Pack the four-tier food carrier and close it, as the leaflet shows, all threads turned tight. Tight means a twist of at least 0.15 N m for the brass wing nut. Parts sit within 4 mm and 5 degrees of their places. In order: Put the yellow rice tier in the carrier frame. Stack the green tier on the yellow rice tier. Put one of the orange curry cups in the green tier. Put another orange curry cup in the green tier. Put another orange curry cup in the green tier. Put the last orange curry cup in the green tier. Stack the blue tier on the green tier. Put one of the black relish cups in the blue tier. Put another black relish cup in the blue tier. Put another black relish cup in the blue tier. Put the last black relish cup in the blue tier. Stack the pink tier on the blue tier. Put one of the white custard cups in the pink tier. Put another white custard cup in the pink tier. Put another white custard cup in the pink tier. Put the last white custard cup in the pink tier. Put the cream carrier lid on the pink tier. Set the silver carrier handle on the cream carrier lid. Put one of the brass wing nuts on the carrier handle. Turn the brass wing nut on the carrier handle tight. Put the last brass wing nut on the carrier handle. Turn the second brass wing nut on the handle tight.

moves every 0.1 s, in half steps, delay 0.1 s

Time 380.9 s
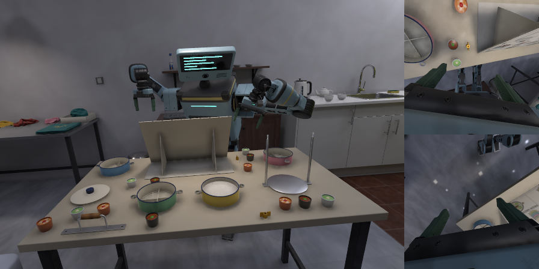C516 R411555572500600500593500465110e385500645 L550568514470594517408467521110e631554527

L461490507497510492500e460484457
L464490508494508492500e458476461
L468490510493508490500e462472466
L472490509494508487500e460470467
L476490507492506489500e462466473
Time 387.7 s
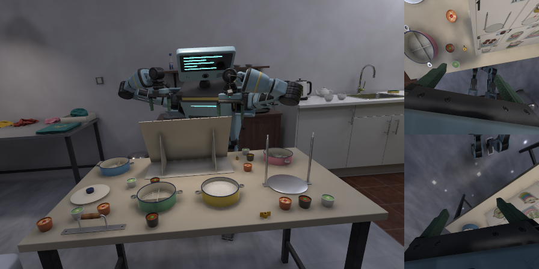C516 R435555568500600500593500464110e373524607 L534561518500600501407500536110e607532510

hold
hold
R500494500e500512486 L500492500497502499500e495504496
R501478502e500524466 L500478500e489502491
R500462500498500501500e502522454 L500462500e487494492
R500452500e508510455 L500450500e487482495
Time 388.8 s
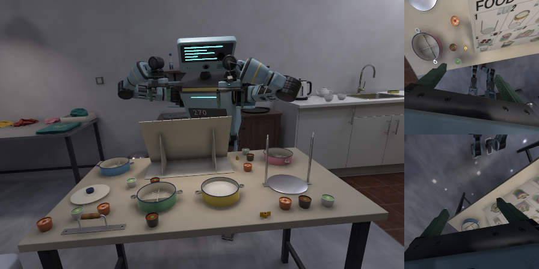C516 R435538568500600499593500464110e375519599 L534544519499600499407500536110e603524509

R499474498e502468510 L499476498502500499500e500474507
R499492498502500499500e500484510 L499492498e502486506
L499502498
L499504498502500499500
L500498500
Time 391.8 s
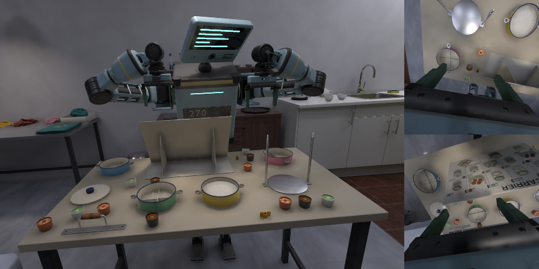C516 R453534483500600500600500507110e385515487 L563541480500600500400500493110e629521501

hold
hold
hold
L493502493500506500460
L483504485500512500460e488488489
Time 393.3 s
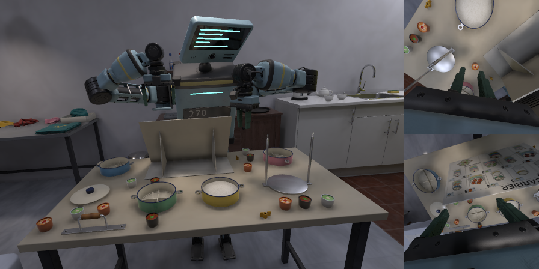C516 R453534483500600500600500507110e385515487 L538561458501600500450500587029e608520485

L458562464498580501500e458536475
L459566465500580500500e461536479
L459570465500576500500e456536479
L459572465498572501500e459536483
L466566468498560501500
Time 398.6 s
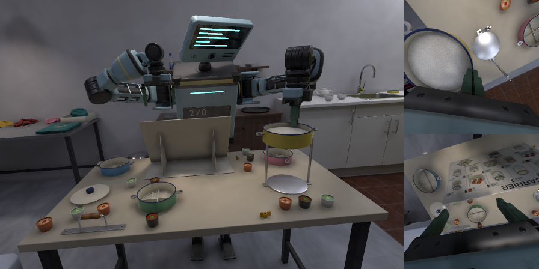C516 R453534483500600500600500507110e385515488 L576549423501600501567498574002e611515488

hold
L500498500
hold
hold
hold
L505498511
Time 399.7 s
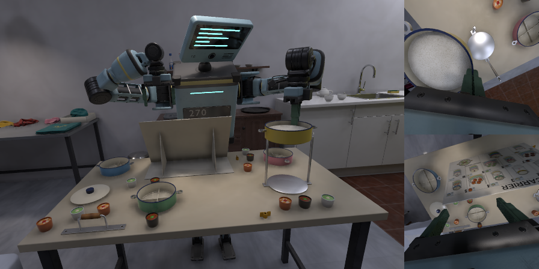C516 R453534483500600500600500507110e385515488 L583550435500600499568500573002e626518499

L549502595499504503500e569508581
L546506587e558504579
L531524559
L514540527
L503544508499500503500
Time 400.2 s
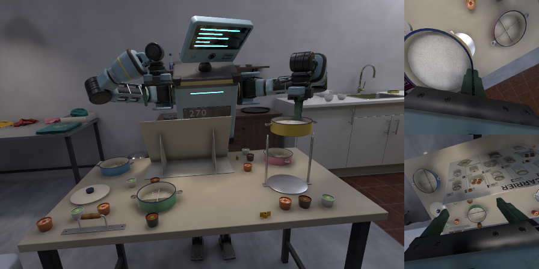C516 R453534483500600500600500507110e385515487 L594554456500600499570501572002e639521516

L500530500
L498514501
hold
hold
hold
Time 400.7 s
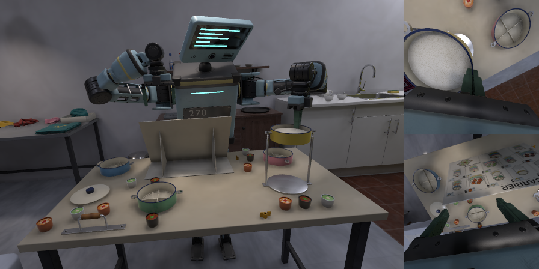C516 R453534483500600500600500507110e385515487 L594560457499600500570501572002e640523517

hold
L500498500
L502500499
L501504497
L499506498
L498508501
L500508500
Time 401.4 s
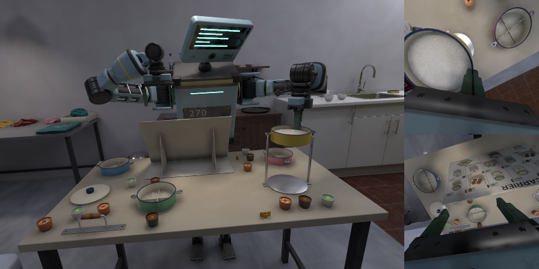C516 R453534483500600500600500507110e385515487 L594562456499600500570501572002e640524518

L500508500
L500508500
L498508501
L498508501
L500508500
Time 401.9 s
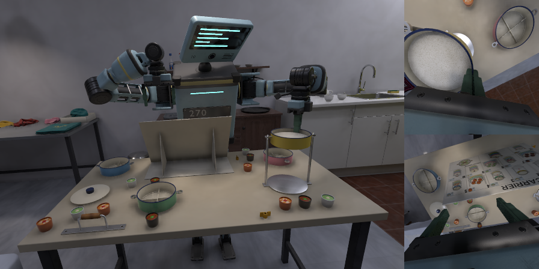C516 R453534483500600500600500507110e385515487 L594565457499600500570501572002e640525518

L500508500
L499508498
L499508498
L500508500
L498508501
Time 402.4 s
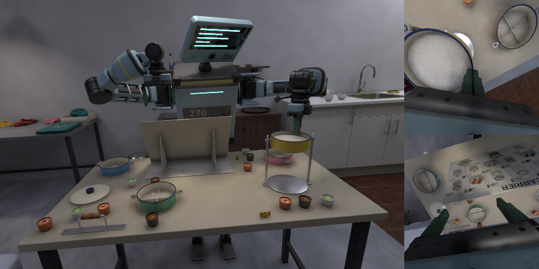C516 R453534483500600500600500507110e385515487 L594568456499600500570501572002e641526518

L498506501
hold
hold
hold
L500510500
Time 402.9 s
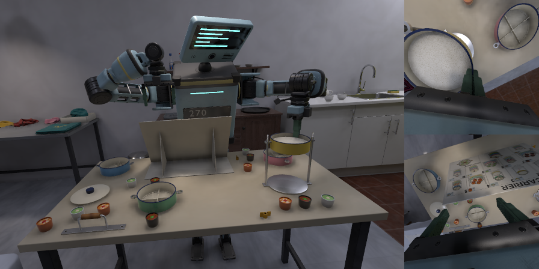C516 R453534483500600500600500507110e385515487 L594570457499600500570501572002e641527518

L500528500
L500552500
L500570500
L500580500e501520502
L500580500e498522501
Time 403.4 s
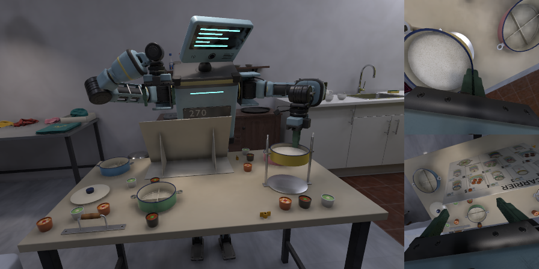C516 R453534483500600500600500507110e385515487 L594586456499600500570501572002e641531519

L498578501e498524501
L498576501
L499566503
L500542500
L500526500
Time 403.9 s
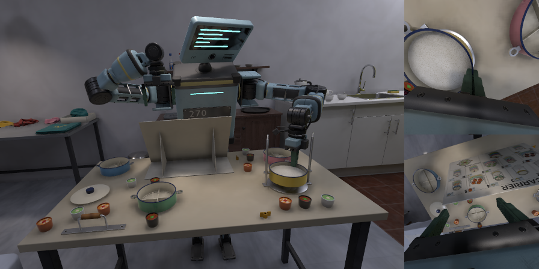C516 R453534483500600500600500507110e385515487 L595605457500600500570501572002e640538519

L500516500
hold
hold
hold
L500500500500500500528
hold
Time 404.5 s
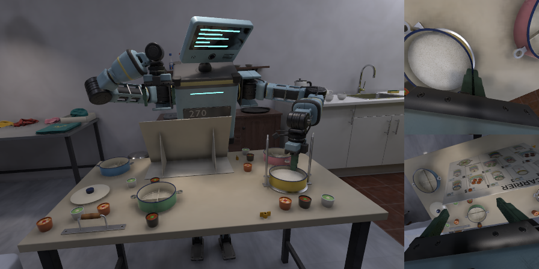C516 R453534483500600500600500507110e385515487 L595607457500600500570501572002e640539519

hold
L498500501
hold
hold
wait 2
L500488500
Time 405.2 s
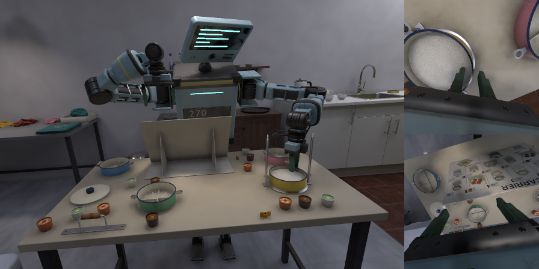C516 R453534483500600500600500507110e385515487 L594607457500600499570501572030e640539519

L502472499
L502446499
L500422500
L500408500
L500406500e502464499
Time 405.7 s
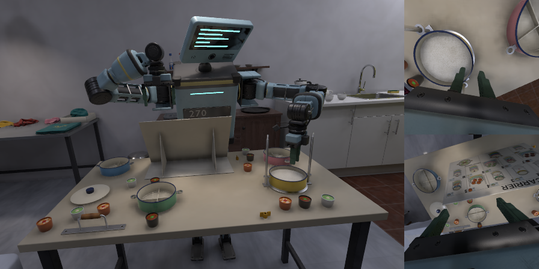C516 R453534483500600500600500507110e385515487 L594593457499600499570501572030e641534520

L499422503
L497444509
L490470531
L486488556
L483502573
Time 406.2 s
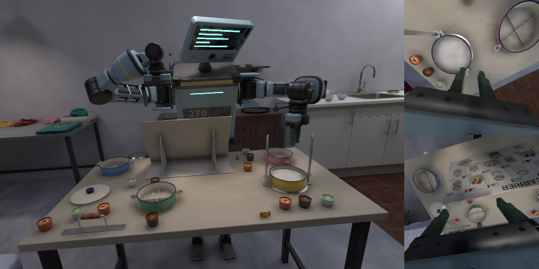C516 R453534483500600500600500507110e385515487 L593577461499600499570501572030e643529523

L480512577
L484512557
L490508534
L496504515
hold
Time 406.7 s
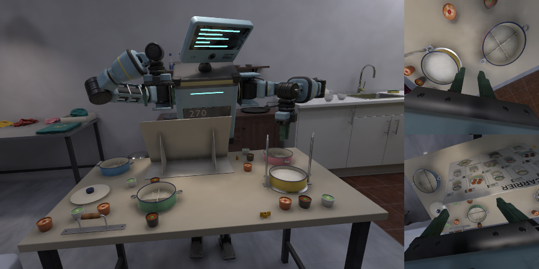C516 R453534483500600500600500507110e385515487 L589579476499600499570501572030e646530530

hold
L500500500 B499500499
B497496490
B494490473
B490484456
B487480445
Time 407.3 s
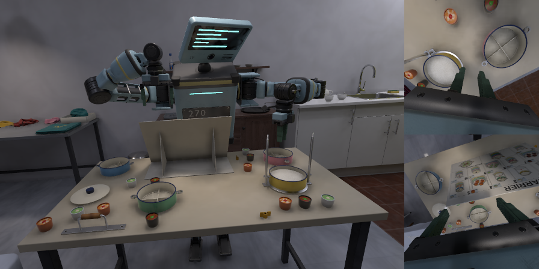C516 R446534487500600500600500502110e376515499 L582580474499600500574501568030e639530522

B486478441
B486479443
B489483453
B493489469
B497496487
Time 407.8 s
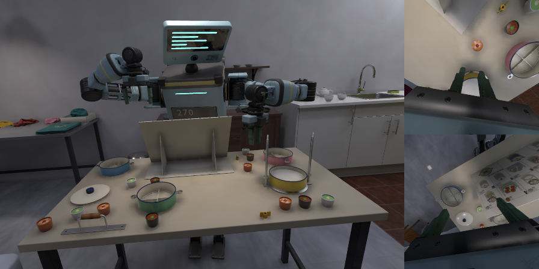C516 R420534507500600500598500482110e355515530 L550579467499600500586501552030e618530503

hold
hold
hold
hold
hold
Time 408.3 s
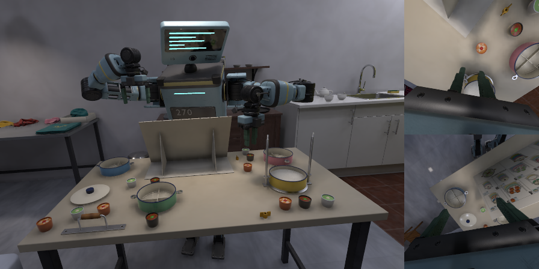C516 R419534508500600500598500481110e355515530 L549580466499600500586501551030e618530503

hold
hold
L500486500
L498466501500498500500
L492436506500496500500
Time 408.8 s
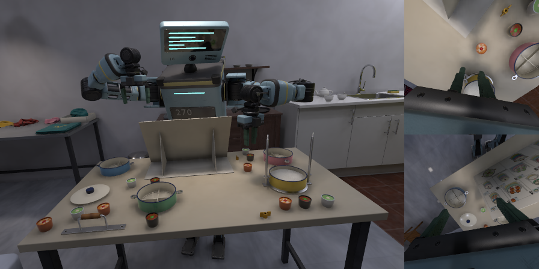C516 R419534508500600500598500481110e355515530 L549577466499600500586501551030e618529503

L488412511500494500500
L480396516500492500500
L469388522502492499500e472454466
L459388526502490499500
L455390529500490500500e457436462
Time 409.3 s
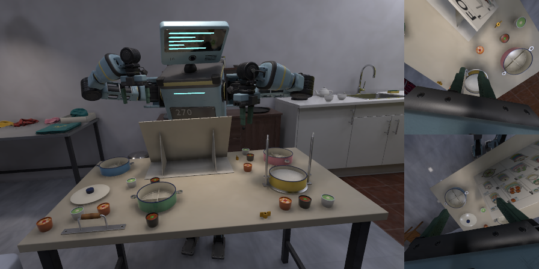C516 R419534508500600500598500481110e355515530 L543550471499600500582501557030e611518496

Re498498501 L450394530500490500500e455416473
L443398530502488499500e450400484
L435402528502488499500e442402487
L428402526500488500500e431414485
L423408522500488500500e423424483
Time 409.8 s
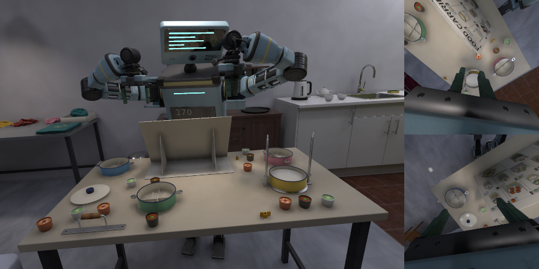C516 R419534508500600500598500481110e355515530 L527521479500600499576501565030e596494490

L417416517500488500500e414430484
L406424509500488500500e404434489
L397438499500488500500e397444491
L390458482500490500500e393458489
L388482466500490500500e394474488
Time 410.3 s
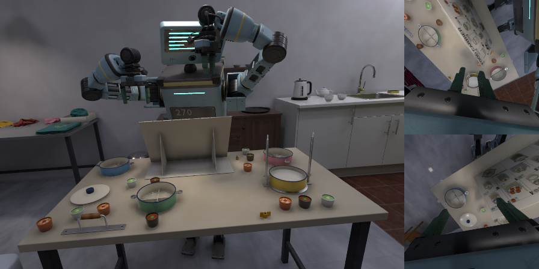C516 R419534508500600500598500481110e355515530 L501500482500600500568500573030e568477487

L397516447501490502500e404496481
L408546435499490503500e417518475
L424568429498492501500e432532472
L440584427498492501500e448540471
L451594429e459546470
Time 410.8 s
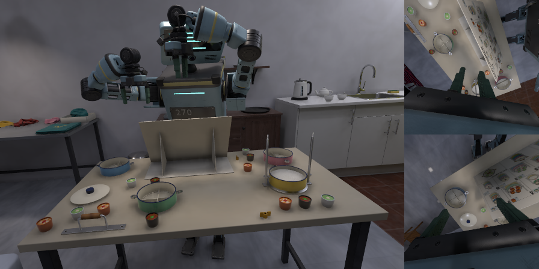C516 R419534508500600500598500481110e355515530 L476510466501600500561499579030e546481481

L460602433498498501500e467550470
L468608437e471556469
L474612442e478558472
L481616448e482560474
L484614453
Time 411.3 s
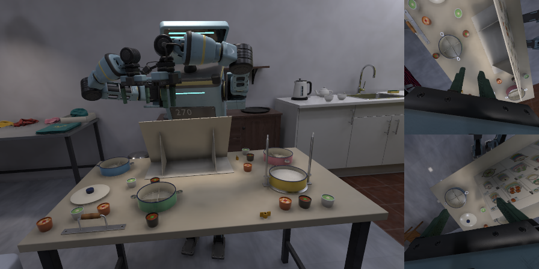C516 R419534508500600500598500481110e355515530 L466538450501600500559500581030e538496473

L486616459
L488620465
L491622472
L494620477501500502500
L496612483e490558492
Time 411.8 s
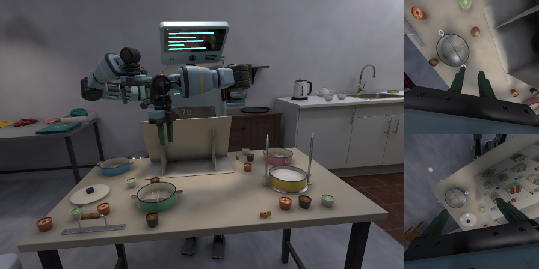C516 R419534508500600500598500481110e355515530 L463571440500600500559500581030e535515468

L499602491
L499572496
L500544500
L500518500
L500506500
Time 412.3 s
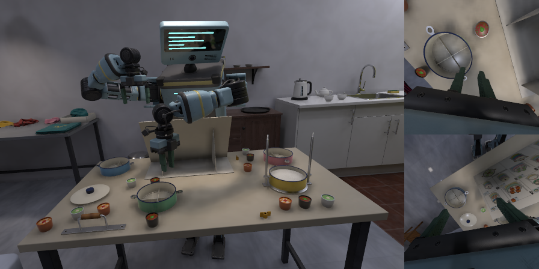C516 R419534508500600500598500481110e355515531 L462591438500600500559500581030e533524467

hold
hold
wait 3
Le496488501
Le491476501
Le491466504
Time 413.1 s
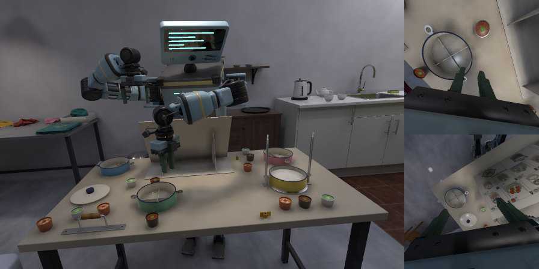C516 R419534508500600500598500481110e355515531 L462592438500600500559500581030e532522468

Le486466505
L501500502e487466506
Le493478505
L500500500
hold
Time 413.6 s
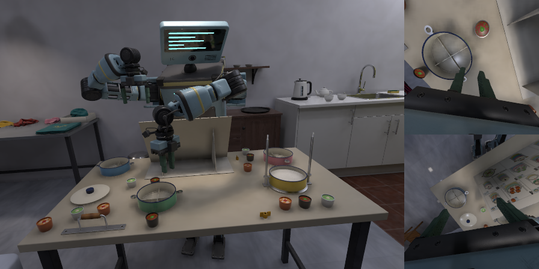C516 R419534508500600500598500481110e355515530 L462592438500600500559500581030e530515469

hold
L500502500
L502512499
L501526497
L502544496501500497500
L501556497
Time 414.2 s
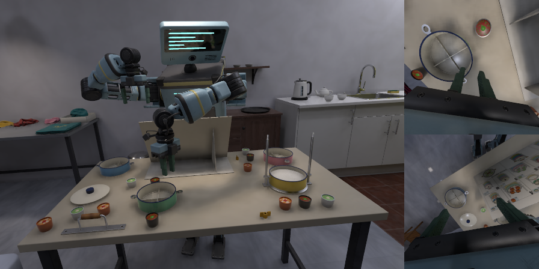C516 R419534508500600500598500481110e355515530 L462597437501600500559500580030e529519469

L501556497e488530501
L502546499e490524500
L500534500e496518501
L500524500
hold
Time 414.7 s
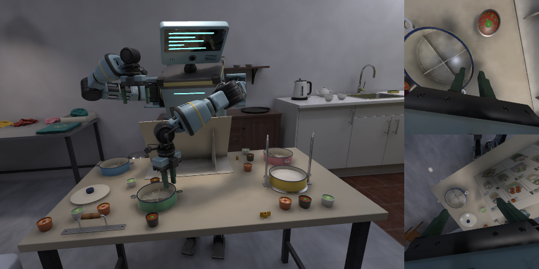C516 R419534508500600500598500481110e355515530 L462609437501600500559499580030e527525469

L500502500
hold
hold
L500500500500502500470
hold
L500500500500500500500
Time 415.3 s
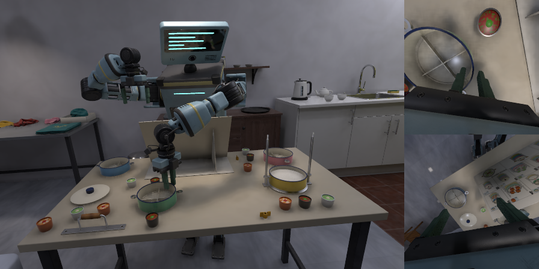C516 R419534508500600500598500481110e355515530 L462609437501600500560499580013e527526469

hold
hold
hold
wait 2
L502488499
L502472499
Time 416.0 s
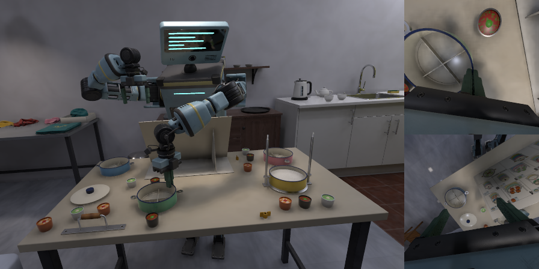C516 R419534508500600500598500481110e355515530 L462609437501600500560500580002e527525469

L506452498
L518436497
L541422493e548446496
L561418489e565438499
L564422487e564444502
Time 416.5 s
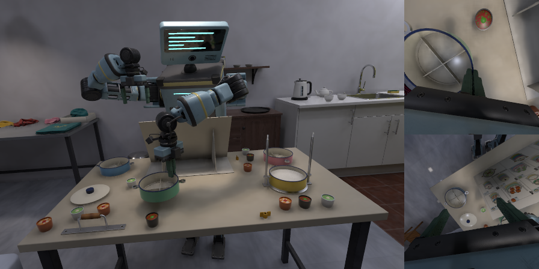C516 R419534508500600500598500481110e355515531 L469593436501600500560499580002e538513468

L559434491
L543454492
L525472495
L512488496
hold
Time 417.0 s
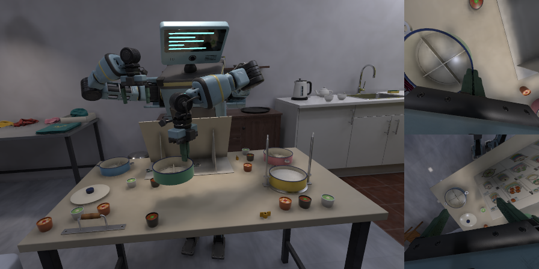C516 R419534508500600500598500481110e355515530 L481579434501600500560499580002e548507469

hold
L500500500498500501500
hold
hold
B500501501
B502504511
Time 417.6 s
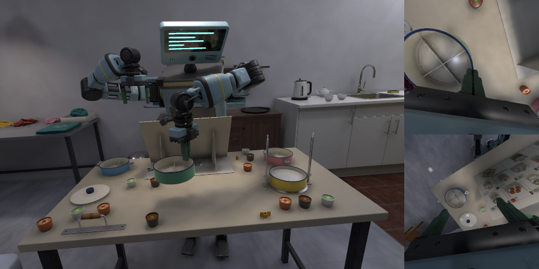C516 R419534508500600500598500481110e355515530 L482579433501600500560500580002e548507469

B506510527
B509516544
B511521556
B511522559
B511520555
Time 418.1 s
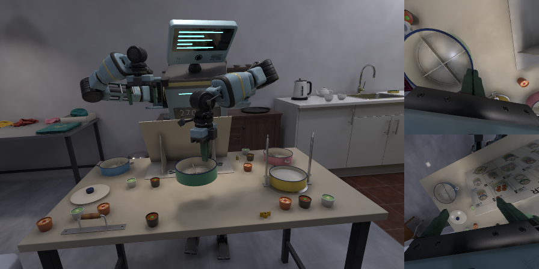C516 R437534493500600500600500495110e372515502 L509580428501600500548500588002e573507474

B508516543
B505509526
hold
hold
hold
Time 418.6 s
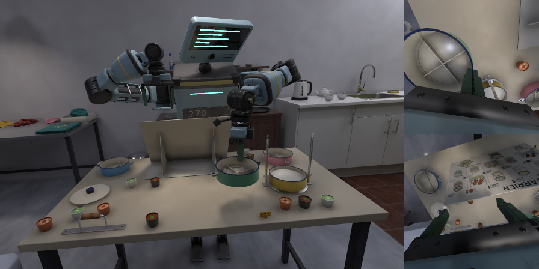C516 R451534484500600500600500507110e383515489 L531580427501600500537500593002e586507478

L500498500
hold
hold
hold
hold
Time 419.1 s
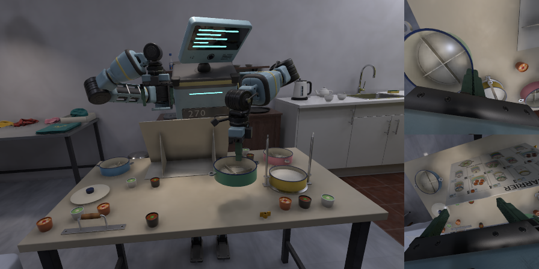C516 R451534484500600500600500506110e383515489 L530579427501600500538500593002e585507478

hold
hold
L512492499500502500500
L528482498500504500500
L550464495498508501500
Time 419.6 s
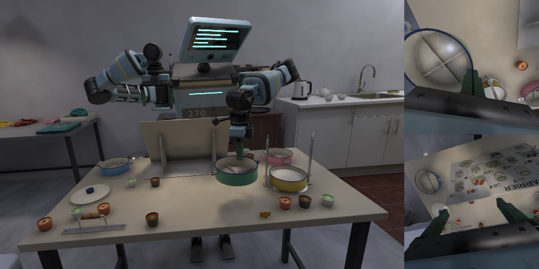C516 R451534484500600500600500506110e383515489 L533578427501600501539499592002e588506479

L570450493498514501500
L588440490498520501500e555478527
L598438490500522500500e557476533
L600434489498524501500e557478536
L598436490497524499500e548484530
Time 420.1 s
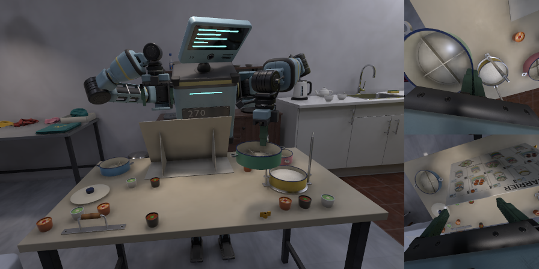C516 R451534484500600500600500506110e383515489 L557562425500600500556500583002e603501487

L592440489499520498500e541488530
L581446490500516500500e529488524
L556460493498510501500
L534478496497506499500
L516490499
